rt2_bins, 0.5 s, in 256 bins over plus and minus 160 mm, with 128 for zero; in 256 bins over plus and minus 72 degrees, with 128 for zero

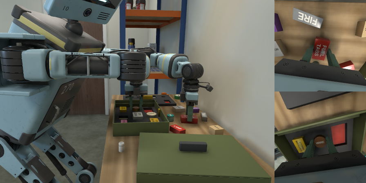R 374 142 30, 0 1 -100, 98 20 0, 38. L 629 64 26, 0 0 -100, 0 -100 0, 44. Base. Camera 491 -792 341, -11 97 -23, 99 12 1

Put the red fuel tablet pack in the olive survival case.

0 128 128 128 128 128 128 173 126 135 146 128 128 128 160 128 128 128
